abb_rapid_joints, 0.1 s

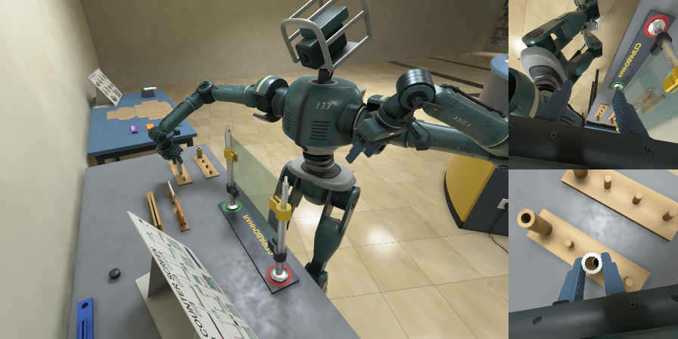R joints 84 81 -112 79 83 -90 -22, 289 -601 89, -45 -18 -87, -39 92 1, 23. L joints 127 82 -90 130 141 -99 -50, 237 243 404, -16 -40 -90, 94 -35 -1, 56. Torso joints 427. Base. Camera 862 435 721, -63 -57 -52, -67 74 0
T_ROB_R: MoveAbsJ [84.1,80.6,-111.9,79.2,83.0,-89.6,-22.4], vmax, fine, tool0;
T_ROB_R: g_MoveTo 23.3;
T_ROB_L: MoveAbsJ [127.4,82.4,-89.6,130.0,141.2,-99.4,-49.7], vmax, fine, tool0;
T_ROB_L: g_MoveTo 56.2;
Set_torso [426.7];
Set_base [0.0,0.0,0.0];

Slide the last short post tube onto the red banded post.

T_ROB_R: MoveAbsJ [86.7,82.3,-109.7,81.6,82.1,-94.4,-21.9], vmax, fine, tool0;
T_ROB_R: g_MoveTo 1.2;
Set_base [0.1,0.1,0.0];
